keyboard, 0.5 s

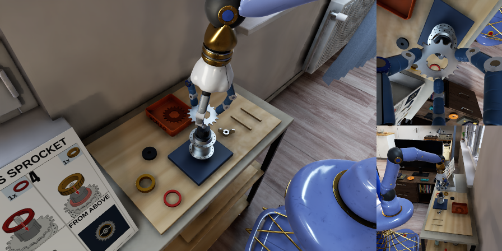R 51 431 430, -7 100 2, 67 6 -74, 58, tips 0 -37 146, 31 17 146, -34 18 146. Camera 635, 2 75 66, 100 -2 0

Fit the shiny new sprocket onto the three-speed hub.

> d1 f6 s1 k1 q2 l2 x15
